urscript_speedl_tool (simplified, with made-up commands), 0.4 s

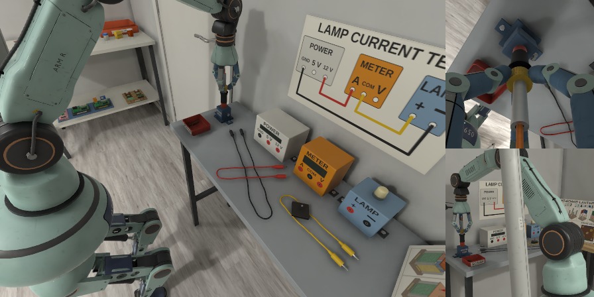R 9 376 747, 0 100 0, 68 0 -73, 20, tips 0 -18 146, 15 10 146, -16 8 146. Base. Camera 1317, 1 68 73, 100 -1 0

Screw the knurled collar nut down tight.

speedl(in_tool([0.000, 0.002, 0.003, 0.01, 0.00, 1.95]), a=5)
rq_move(246)
set_thumb([0.000, 0.000, 0.000])
set_index([0.004, 0.000, 0.003])
set_middle([0.003, 0.000, -0.002])
set_base([0.000, 0.000, 0.000])
